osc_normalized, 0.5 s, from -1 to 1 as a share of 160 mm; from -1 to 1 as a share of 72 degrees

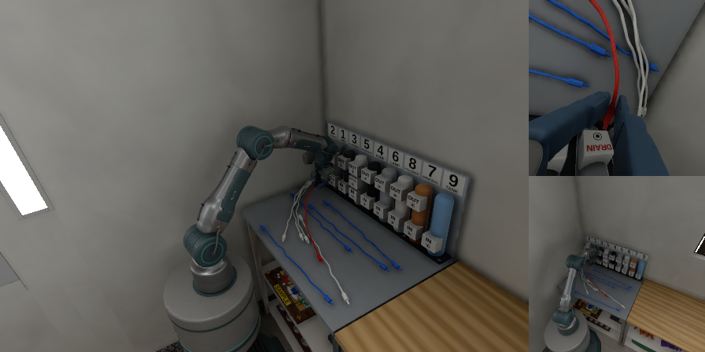R 647 195 93, 0 38 -93, -12 92 37, 12. Base. Camera -53 -887 867, 33 82 -48, 89 -43 -13

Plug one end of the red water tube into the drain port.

[0.133, 0.069, -0.136, 0.015, 0.001, -0.068, 0.79, 0.000, 0.000, 0.000]
